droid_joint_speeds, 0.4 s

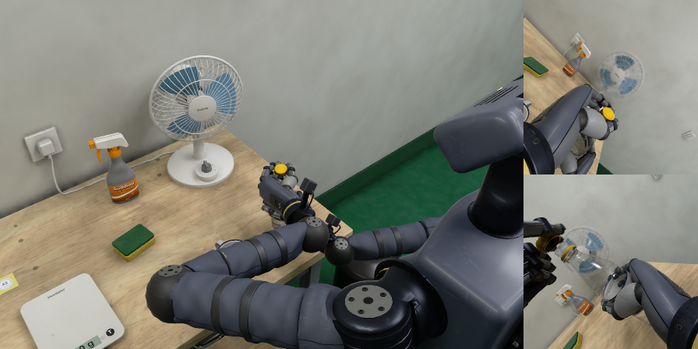R joints 24 21 -66 95 111 59 -1, 573 -6 972, 76 65 1, 63 -75 18, 15, tips 15 25 122, 21 61 124, 4 50 124, -12 56 121, -28 85 109. L joints 73 32 -102 124 159 78 5, 536 -21 1105, 59 -81 -9, -81 -59 0, 2, tips 16 -36 122, 16 -61 124, 6 -45 62, -10 -43 56, -22 -42 51. Torso joints 751. Camera -119 570 1849, 59 -47 -66, -62 -78 0

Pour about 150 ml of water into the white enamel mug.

[0.00, 0.00, 0.00, 0.00, 0.00, 0.00, 0.00, 1.00, 0.000, 0.000, 0.000, 0.000, 0.000, 0.000, 0.000, 0.000, 0.000, 0.000, 0.000, 0.000, 0.000, 0.000, 0.000, 0.00, 0.00, 0.00, 0.00, 0.00, 0.00, 0.00, 1.00, 0.000, 0.000, 0.000, 0.000, 0.000, 0.000, 0.000, 0.000, 0.000, 0.000, 0.000, 0.000, 0.000, 0.000, 0.000, 0.000]
